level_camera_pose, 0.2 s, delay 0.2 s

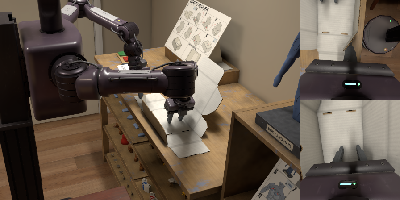R 113 811 1333, -13 92 36, 93 0 36, 40. L -30 771 1462, 17 93 -34, -94 4 -35, 0. Base. Camera 829, 1 48 88, 100 -1 0
R528703583487592536593500536040 L493693615517593466406504465000 B500500500

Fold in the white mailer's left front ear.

R528705583486593535593500536040 L505694607517593466406505465000
